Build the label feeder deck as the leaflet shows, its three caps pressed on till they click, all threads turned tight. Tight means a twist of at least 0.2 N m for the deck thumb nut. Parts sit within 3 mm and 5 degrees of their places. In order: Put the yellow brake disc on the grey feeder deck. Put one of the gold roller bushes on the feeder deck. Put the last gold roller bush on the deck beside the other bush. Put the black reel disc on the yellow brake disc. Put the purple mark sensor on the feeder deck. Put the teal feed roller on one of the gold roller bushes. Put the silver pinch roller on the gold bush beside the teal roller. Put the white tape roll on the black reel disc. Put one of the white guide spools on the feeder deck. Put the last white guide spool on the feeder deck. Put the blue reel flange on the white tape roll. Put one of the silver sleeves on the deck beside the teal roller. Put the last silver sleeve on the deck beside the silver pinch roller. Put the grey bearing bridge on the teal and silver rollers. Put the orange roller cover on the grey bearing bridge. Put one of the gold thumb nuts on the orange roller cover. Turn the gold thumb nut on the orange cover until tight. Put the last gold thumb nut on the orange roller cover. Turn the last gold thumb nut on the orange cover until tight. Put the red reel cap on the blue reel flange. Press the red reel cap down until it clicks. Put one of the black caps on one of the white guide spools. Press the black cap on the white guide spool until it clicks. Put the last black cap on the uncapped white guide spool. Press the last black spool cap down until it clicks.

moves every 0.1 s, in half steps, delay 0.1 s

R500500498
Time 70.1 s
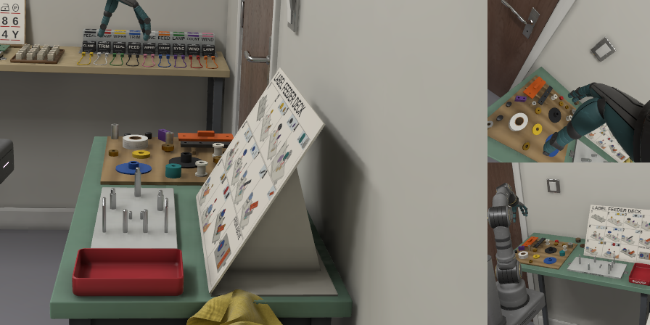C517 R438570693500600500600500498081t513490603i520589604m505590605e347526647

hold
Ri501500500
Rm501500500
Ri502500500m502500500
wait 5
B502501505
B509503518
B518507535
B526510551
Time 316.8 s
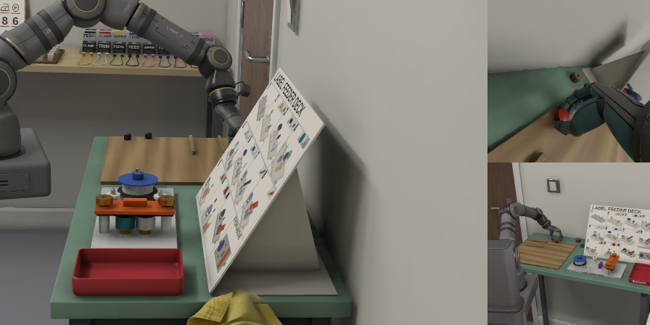C517 R503632677500600500543500410021t513522605i520555606m505555606e417554693

Rt500503499i499498499m500498499
Rt501507498i499497498m500497498
Rt501513497i499496498m500497498
Rt501513497m500496498
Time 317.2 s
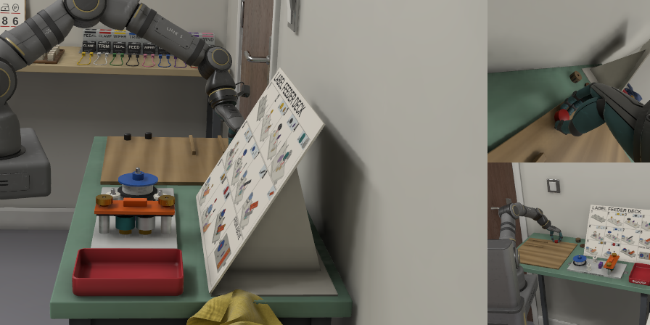C517 R503632677500600500543500410019t513522605i520553605m505553605e417555693

Ri499494499m500495498
R500496498i499494498
R496482491
R486464480
R469452456e469450474
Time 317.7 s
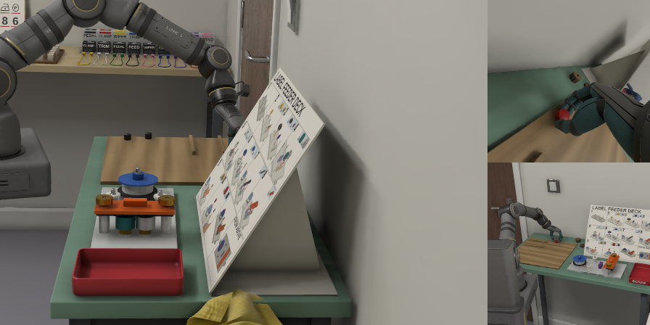C517 R503631677500600500543500410018t513523605i520553605m505553605e417554693

R452452433
R436460413
R428468403
R424472398
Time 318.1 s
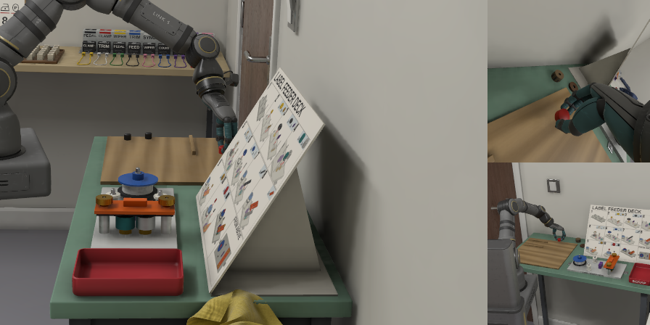C517 R495623666500600500543500410018t513523605i520553605m505553605e411545688

R422474393
R421476393
R421476393
R422476393
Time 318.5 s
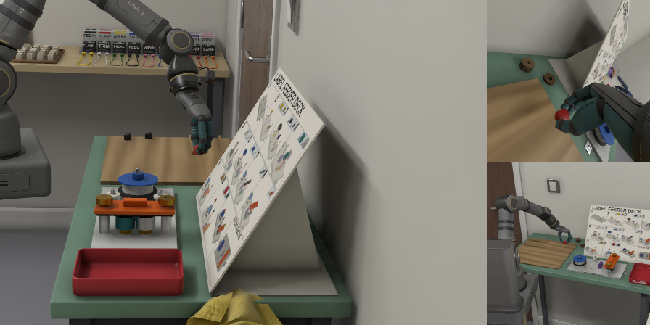C517 R482619648501600500543500410018t513523605i520553605m505553605e401535680

R422476393
R422478393
R424478396
R427484401
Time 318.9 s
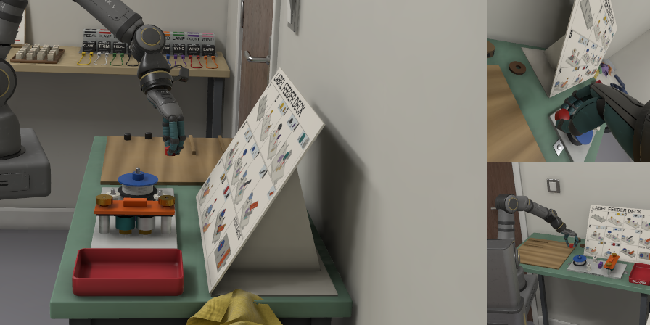C517 R470615632500600500543500410018t513523605i520553605m505553605e390529671

R435490411
R447504428
R463514448
R480516471
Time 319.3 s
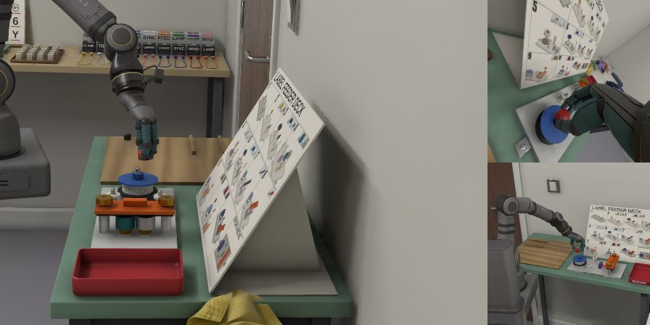C517 R458614615500600500543500410018t513523605i520553605m505553605e382527664

hold
hold
R500500500
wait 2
R502502499
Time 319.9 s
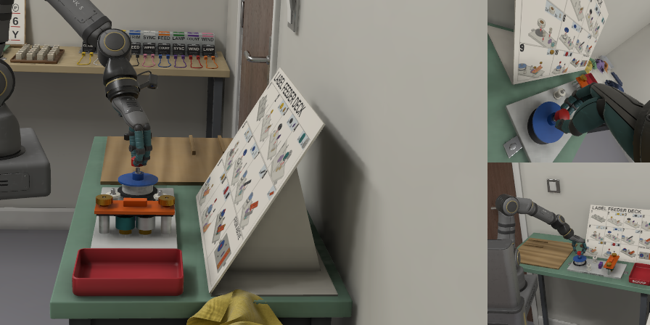C517 R456615613500600500543500410018t513523605i520553605m505553605e382527663

R503504497
R503508497
R500510498
R500512500
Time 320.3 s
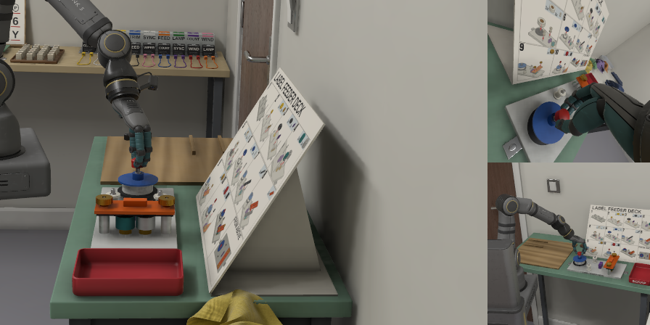C517 R456616612500600500543500410018t513523605i520553605m505553605e383527664

R500512500
R500514500
R502514500
R502510500
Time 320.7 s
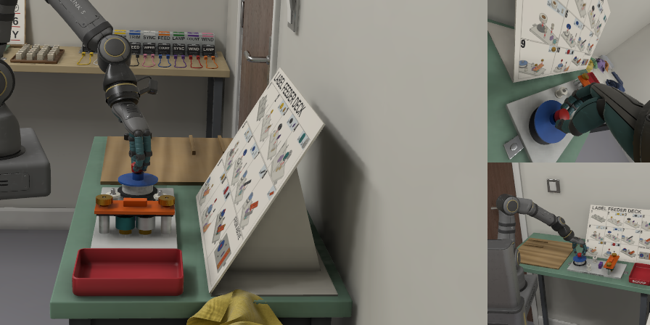C517 R456618613500600500543500410018t513523605i520553605m505553605e384528664

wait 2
Rt501509498i499496499m500496499
Rt500503500i500499500m500499500
Rt500499500i500501500m500501500
Rt500499500i500501500m500501500
Rt500498500i500502500m500502500
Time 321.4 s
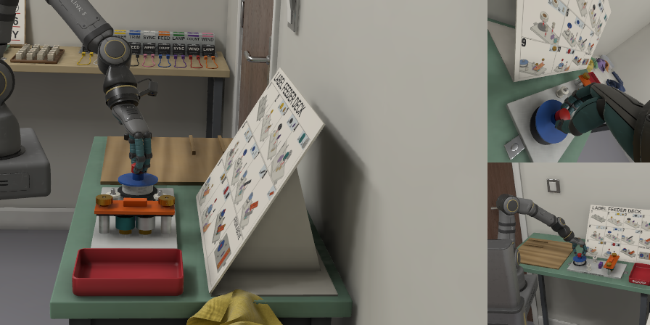C517 R456619613500600500543500410018t513522605i520553605m505553605e385528665

Rt500498500i500503500m500503500
Rt500495500i500506500m500507500
Rt500490500i500511500m500512500
Rt500490500i500512500m500512500
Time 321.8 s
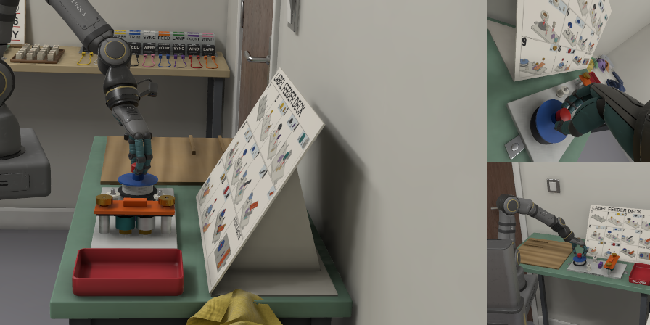C517 R456619613500600500543500410025t512519605i521557605m505557605e385528665

hold
hold
hold
hold
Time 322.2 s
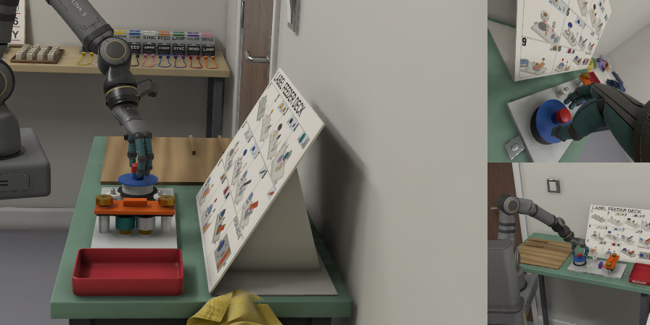C517 R456619613500600500543500410046t512510605i521568605m505569605e385528665

hold
R500496498
R503480497
R506462491
R515462473
R523476454
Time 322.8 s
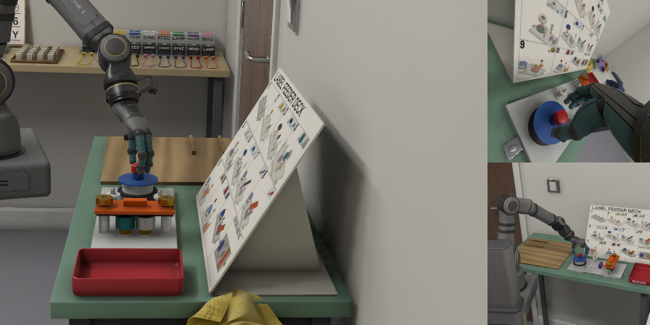C517 R456617612500600500543500410046t512510605i521568605m505569605e384527664

R522496458
R514508475
R504518493
R500522498
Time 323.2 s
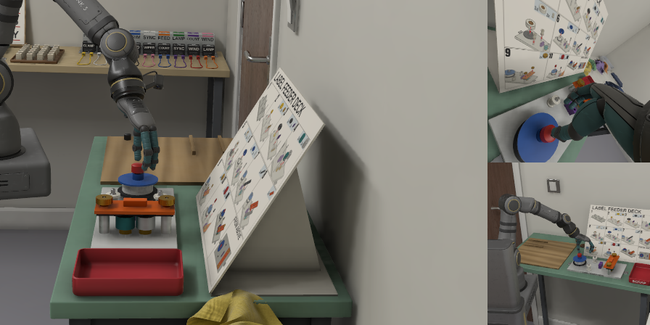C517 R459614606500600500543500410046t512510605i521568605m505569605e388529665

R500526500
R500528500t500501500
R500528500
hold
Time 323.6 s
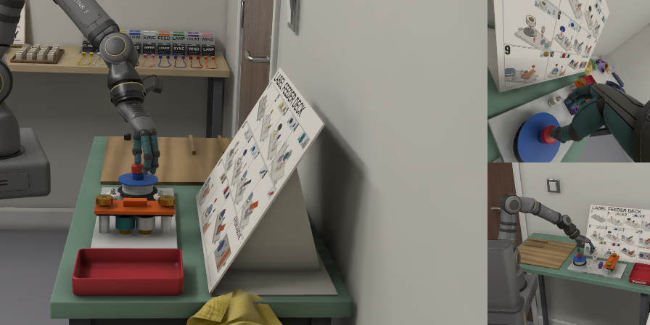C517 R460616606501600501543501410047t512509604i521568605m505569605e390529665

Rt500502500
hold
hold
Rt501501501
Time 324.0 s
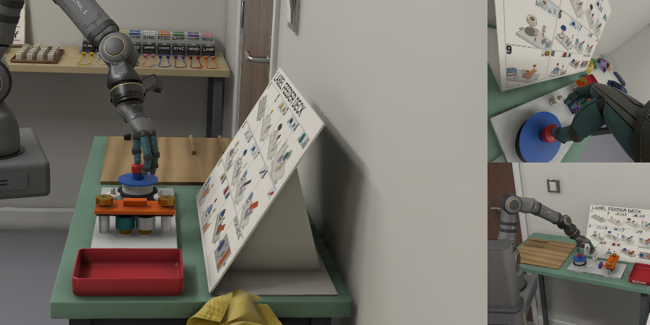C517 R459616606500600503543502410046t512510604i521568605m505569605e390529665

R501514496t501505501i499495500m500495500
R501494496
R495484511t500505501i500495500m500495500
R485484538i500495500m500495500
R478494550t500504500i500495500m500495500
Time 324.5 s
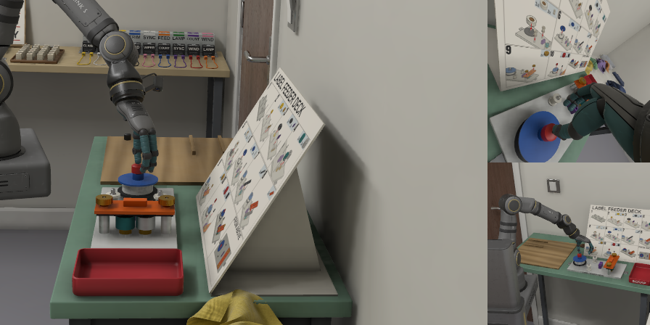C517 R459616606500600502543502410038t513514604i520564605m505564605e388529665

R483512539t500504500i500495500m500495500
R492524517t500505500i500495500m500495500
R501528506t500504500i500495500m500495500
R501522502t500505500i500495500m500495500
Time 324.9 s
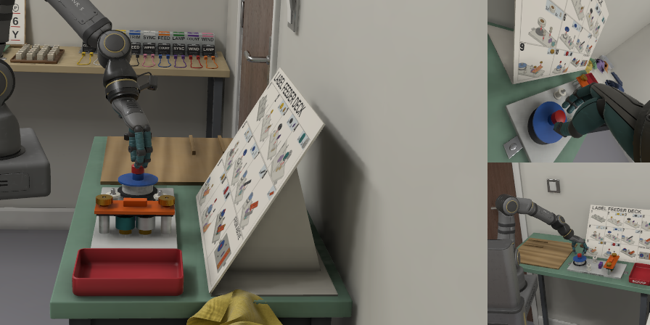C517 R456617613500600500543500410026t513519605i520557605m505557605e383527664

Rt500505500i500495500m500495500
Rt500505500i500499500m500499500
R500502500t500501500i500499500m500499500
Rt500504499i499497499m500497499
Rt500508498i499494499m500494498
Rt501511497i499493498m500493497
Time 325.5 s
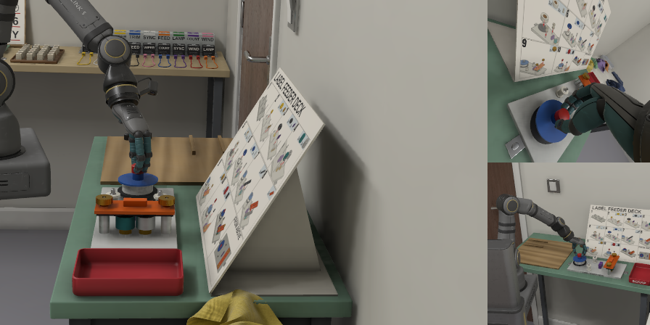C517 R456619613500600500543500410020t513522605i520555606m505555606e385528665

hold
hold
R502498500
Rm499495498
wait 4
R501498502
hold
hold
Rt500507498i499496499m500496499
Rt500502500i500498500m500499500
Rt500499500i500501500m500501500
Rt500499500i500501500
Rt500498500i500502500m500501500
Rt500497500i500502500m500502500
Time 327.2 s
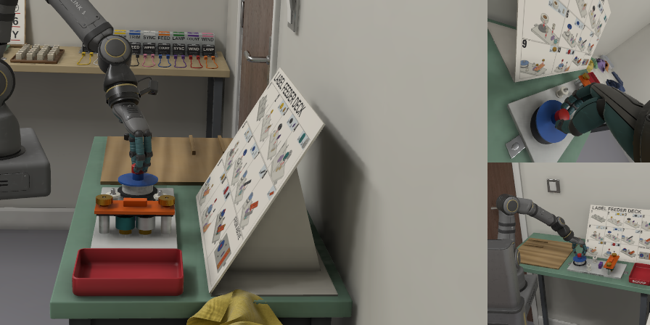C517 R456618613500600500543500410021t513522605i520555606m505555606e384528665

Rt500494500i500506500m500506500
Rt500496500m500507500
Rm501504500
hold
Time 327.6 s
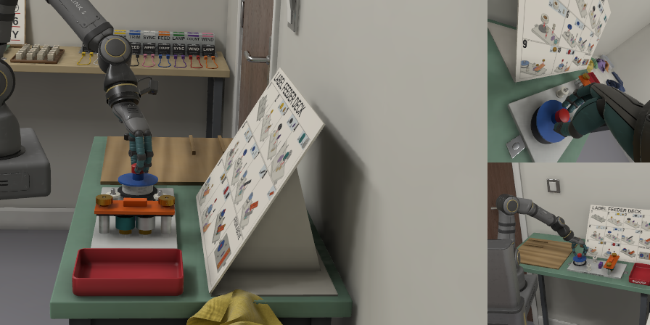C517 R456618613500600500543500410031t512518605i520561606m505561606e384528665

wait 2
R500496500
R501478504
R501458515500498500500
R499456547500492500500
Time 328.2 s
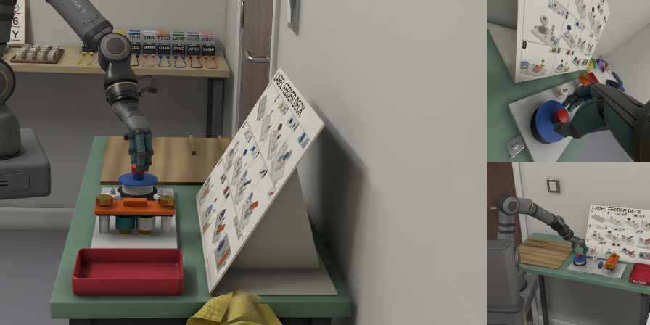C517 R456617613500600500543500410032t512517605i520562606m506562606e384527664

R495466581500486500500
R494488612500482500500
R494502628500478500500
R494512636500478502500
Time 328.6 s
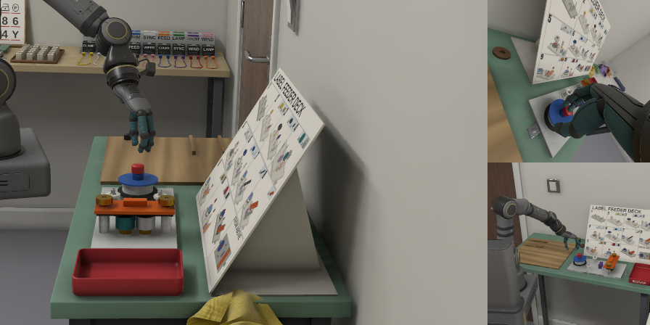C517 R455612627501600500550500413032t512517605i520562606m506562606e373526659

R494516640500476502500
R494518640502476500500
R492520640502476500500
R494518638502478500500
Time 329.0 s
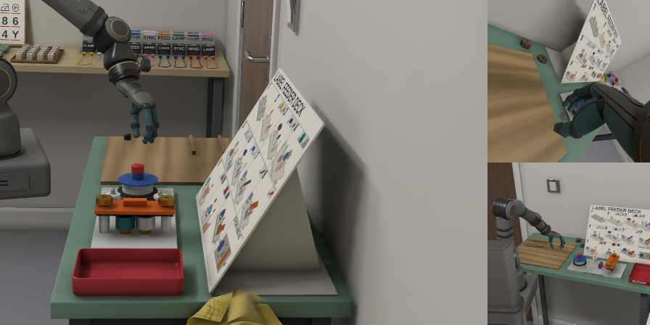C517 R454614650500600500561499421032t512517605i520562606m506562606e370527658

R494518640501478502500
R494518640502476500500
R494518640502476500500
R492520640502476500500
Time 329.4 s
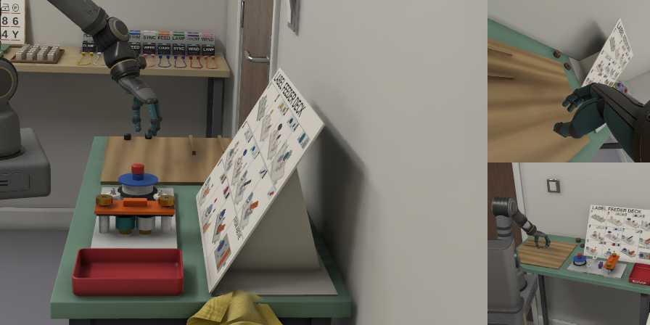C517 R453617674500600500571500430032t512517605i520562606m506562606e373526662

R494520638500476500500
R494520638500476500500
R494518636502478500500
R494522628502478500500
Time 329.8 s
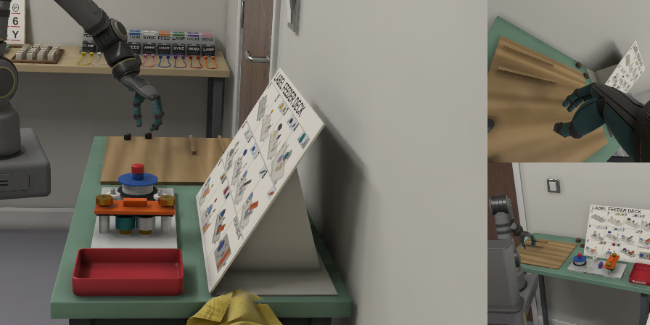C517 R451621697500600499580499440032t512517605i520562606m506562606e378527671

R493526616502480500500
R495532591502484500500
R497534563502490500500
R500526535
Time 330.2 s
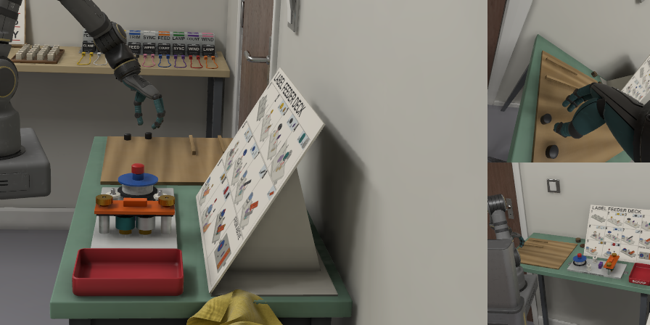C517 R450625716500600500586500449032t512517605i520562606m506562606e383529681

R501514513
hold
R500500498
hold
hold
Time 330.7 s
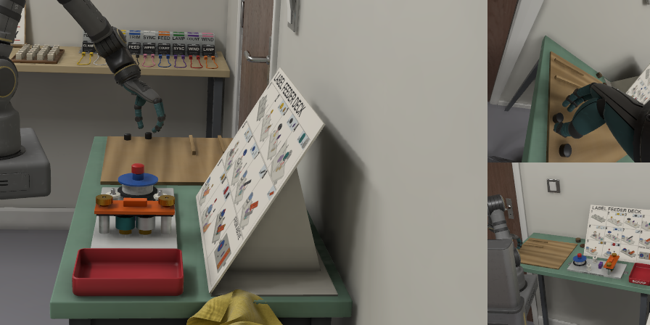C517 R450628719500600500587500450032t512517605i520562606m506562606e385531685

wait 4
R502508499t500506500i500493500m500494500
R501514496
R501520496t500506500i500493500m500494500
R500518498t500505500i499493500m500494500
R502516499t500505500i500493500m500494500
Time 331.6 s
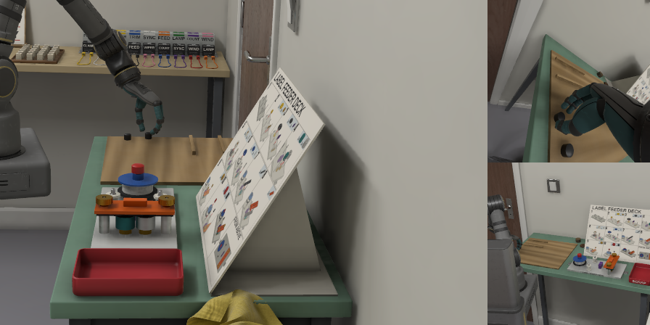C517 R450630719500600500587500450021t513523605i520555606m506556606e385531686

R502512499t500505500i500493500m500494500
Rt500505500i500492499m500494499
Rt500503499i499497499m500498499
R500502500t501508497i499497498m500497498
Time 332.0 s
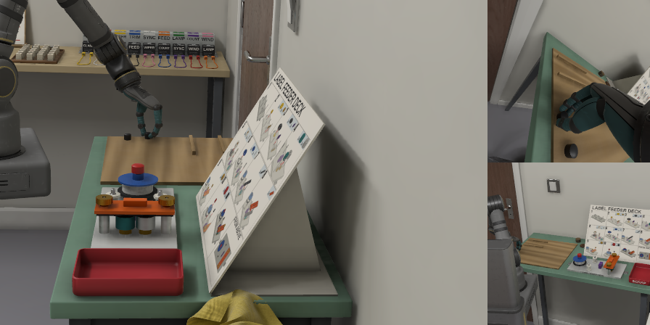C517 R450632719500600500587500450012t513526605i521549606m506551606e386532687

Rt501512496i498496498m499495498
Rt501511497i499496498m499496498
R500496498t501508498
R500478498m500496498
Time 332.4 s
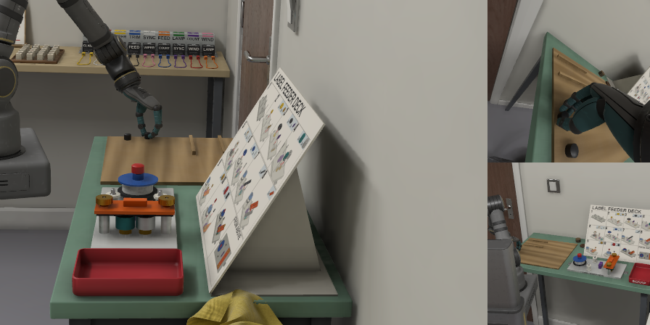C517 R450632719500600500587500450010t513527604i520548606m505551606e386532687

R501456496
R502434482
R505426460
R509436428
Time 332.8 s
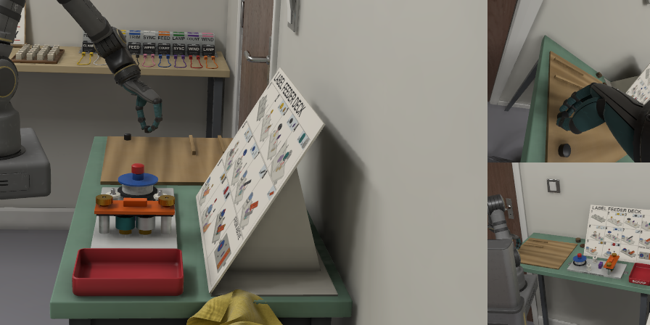C517 R450626718500600500587500450010t513527604i520548605m505551605e384530684

R511454400
R512472380t500509497
R512484369t500510497m500495498
R514490364t500511497i499495499
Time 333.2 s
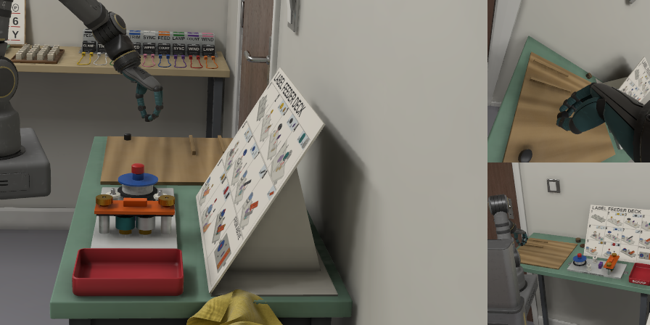C517 R451618707500600501587500450010t513527604i520548605m505551605e378527672

R514492364
R514492364e462502442
R512494363
R512494363
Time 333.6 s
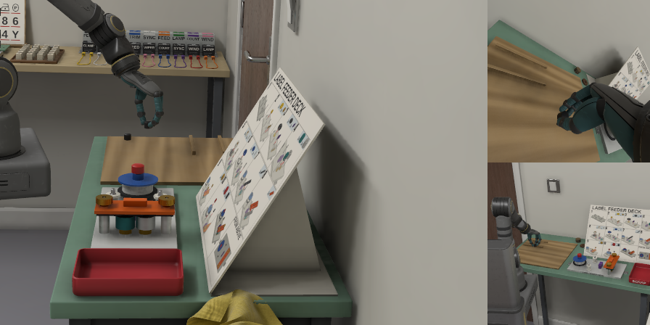C517 R454616681500600501587500450010t513527604i520548606m505551605e371526661

R508494362498500500500
R506492362
R500492362
R495492363
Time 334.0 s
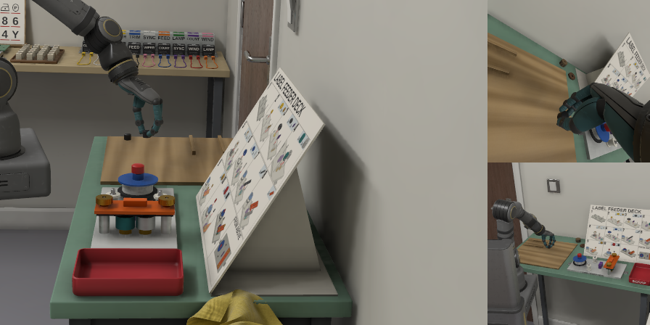C517 R455615658500600501587500451010t512527604i520547606m505551605e365527654

R489492364
R485494363e479510468
R481492364
R479492363
